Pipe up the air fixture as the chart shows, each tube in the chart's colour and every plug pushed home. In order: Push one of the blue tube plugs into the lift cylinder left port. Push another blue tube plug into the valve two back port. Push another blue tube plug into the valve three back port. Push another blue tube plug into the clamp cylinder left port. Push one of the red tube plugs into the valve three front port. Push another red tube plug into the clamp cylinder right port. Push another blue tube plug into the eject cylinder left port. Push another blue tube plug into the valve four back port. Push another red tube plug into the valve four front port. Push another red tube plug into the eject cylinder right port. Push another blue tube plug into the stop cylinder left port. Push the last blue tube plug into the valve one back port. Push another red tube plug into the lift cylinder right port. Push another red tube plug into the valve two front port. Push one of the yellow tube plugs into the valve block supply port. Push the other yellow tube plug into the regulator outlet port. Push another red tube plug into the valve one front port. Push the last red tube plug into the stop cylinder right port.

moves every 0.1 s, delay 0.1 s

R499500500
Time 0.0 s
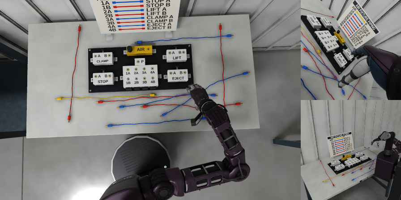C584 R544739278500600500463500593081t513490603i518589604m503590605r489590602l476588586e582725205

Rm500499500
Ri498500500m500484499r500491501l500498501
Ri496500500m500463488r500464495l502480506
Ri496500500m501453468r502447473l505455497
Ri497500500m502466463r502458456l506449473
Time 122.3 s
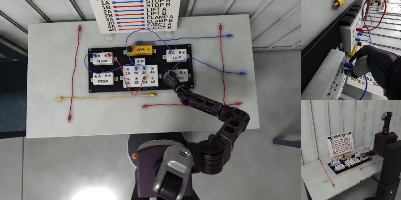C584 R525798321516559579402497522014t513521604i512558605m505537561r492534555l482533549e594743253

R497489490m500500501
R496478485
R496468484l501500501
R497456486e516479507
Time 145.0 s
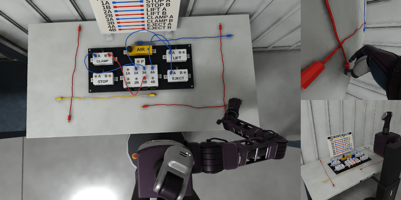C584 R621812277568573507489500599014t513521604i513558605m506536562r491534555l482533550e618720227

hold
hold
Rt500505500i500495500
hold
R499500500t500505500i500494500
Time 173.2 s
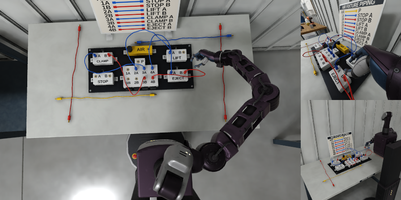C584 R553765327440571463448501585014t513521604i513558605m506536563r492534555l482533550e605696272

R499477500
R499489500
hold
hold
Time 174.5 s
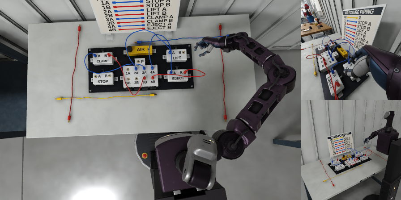C584 R557759342446570454435501576014t513521604i513558605m506536563r492534555l482533550e619693297

B512459539
B509469529
R497498497 B506480519
hold
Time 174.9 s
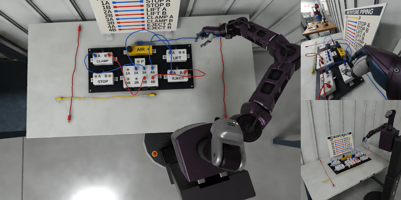C584 R558759352451570448428501569014t513521604i513558605m506536563r492534555l482533550e623693311

R498498497501500500500
hold
hold
hold
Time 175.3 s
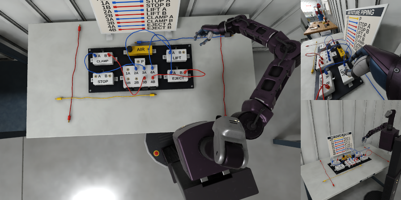C584 R557758352452571448427500568014t513521604i513558605m506536563r492534555l482533550e623693311

hold
hold
hold
hold
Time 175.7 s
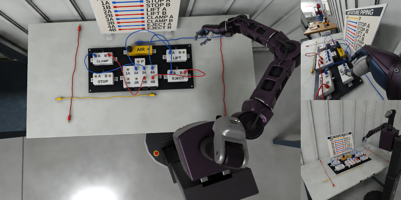C584 R558759352452571448427500569014t513521604i513558605m506536563r492534555l482533550e623693311

R499500500501500500500
R499501504503502500500
R498504511507505499500
R497506520512508498500
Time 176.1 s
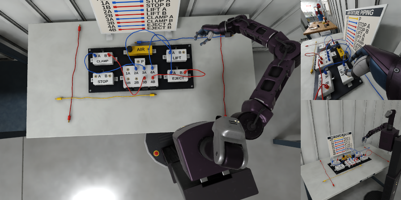C584 R558759353451572451428499570014t513521604i513558605m506536563r492534555l482533550e623693311

R497508528517511497500e499504500
R500510535521514495500e498503501
R504512541524517491500e498506501
R511514545525519487500e498506500
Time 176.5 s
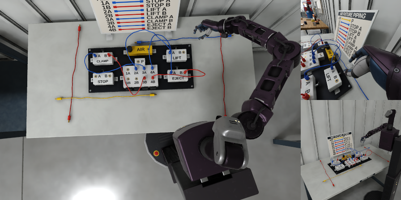C584 R557763366449583475439486578014t513521604i513558605m506536563r492534555l482533550e622695312

R520514545525521483500e498509501
R530515543524523478500e498508501
R538515537521524473500e499510500
R546515530517524469500e498509500
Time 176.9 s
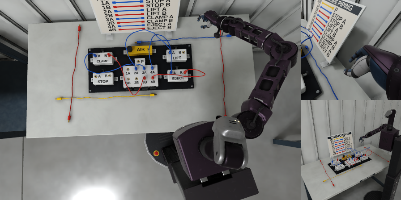C584 R566769384469594514456472585014t513521604i513558605m506536563r492534555l482533550e621698312

R552516519511523466500e497510501
R555514509507522465500e497509501
R554512498502521466500e498509500
R551509490497519467500e498509500
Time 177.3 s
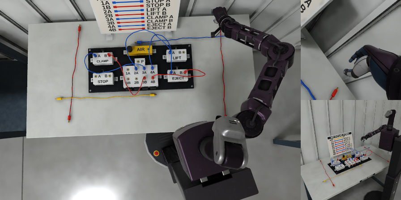C584 R588775391517594530471476593014t513521604i513558605m506536563r492534555l482533550e620701312

R545507484494517470500e498508499
R538504481492514473500e497507500
R531502480492512478500e498505500
R523501482493509483500e498504501
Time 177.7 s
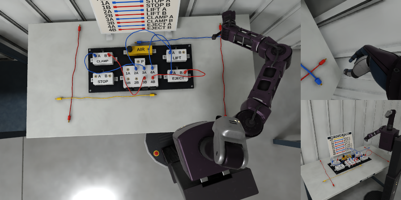C584 R606777386555582515485492599014t513521604i513558605m506536563r492534555l482533550e620704312

R515500486494506488500e499503500
R507499493
R502499497
R500499499500501499500
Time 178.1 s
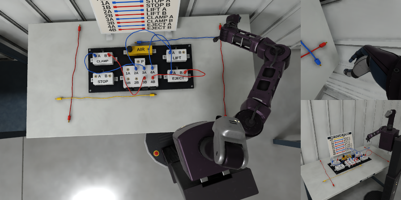C584 R611778381566575506491500600014t513521604i513558605m506536563r492534555l482533550e620704312

hold
R499499499
R499501499
R498508498
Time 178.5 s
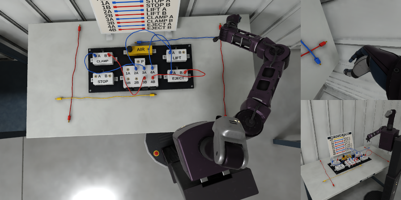C584 R611778381567574505492500600014t513521604i513558605m506536563r492534555l482533550e619705312

R496518498
R495532498
R495543499
R498549499
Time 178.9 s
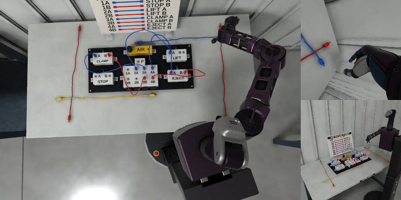C584 R610786381567574505492500600014t513521604i513558605m506536563r492534555l482533550e614711313

R500547499
R502538499
R503526499
R503513498
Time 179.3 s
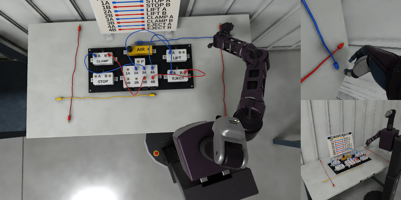C584 R611803381567574505492500600014t513521604i513558605m506536563r492534555l482533550e606722313

R501504498
Re499498502
hold
hold
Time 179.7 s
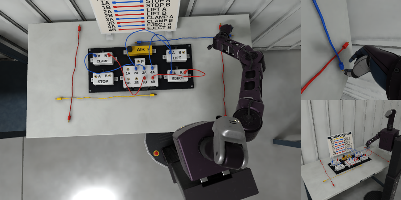C584 R611805381567574505492500600014t513521604i513558605m506536563r492534555l482533550e605723313

hold
R501505499500501499500
R503510500
R503513500
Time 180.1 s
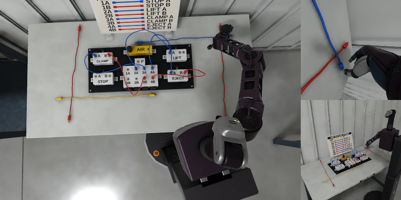C584 R612806381567574505492500600014t513521604i513558605m506536563r492534555l482533550e603725313

R503512500
R502511499500500499500
R502508499
R501505499
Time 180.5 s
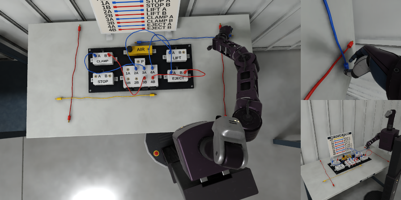C584 R613811381568573504493500600014t513521604i513558605m506536563r492534555l482533550e599729311

R500501499
hold
hold
hold
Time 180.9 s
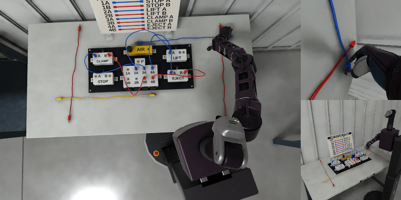C584 R613812381568573505493500600014t513521604i513558605m506536563r492534555l482533550e599730311

Rt500505500i500496500
hold
Ri500496500
Rt500504500i500496500
Ri500496500
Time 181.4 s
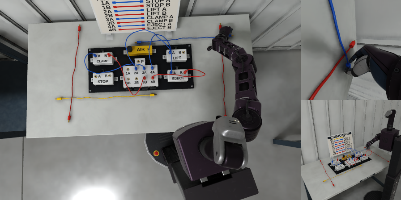C584 R613812381568573505493500600007t513526604i513554605m506536563r492534555l482533550e599730311

Rt500504500i501496500
Rt500502500i501495500
Rt500505498i501495498m500500499
Rt501511496i501489496m500500498r500500498l500500498
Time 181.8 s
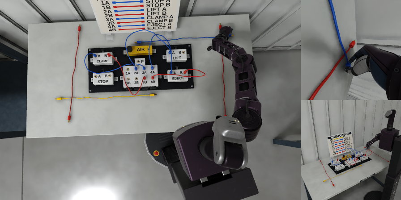C584 R613812381568573505493500600004t513527605i513551606m506536563r492534555l482533550e599730311

Rt501517494i502485494m500500497
Rm500500497r500500497l500500498
Rm500500497l500500498
Rt502515494m500500497r500500498
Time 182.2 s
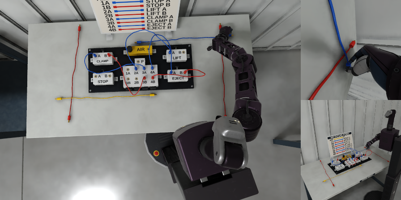C584 R613812381568573505493500600002t512529604i513550605m506536559r492534553l482533548e599730311

Rr500500498l501500498
Rt502515495m500500497r500500498
R499498499t502517494i503482493r500500498l500500498
R500489499t503522491i504478490m500500497r500500498
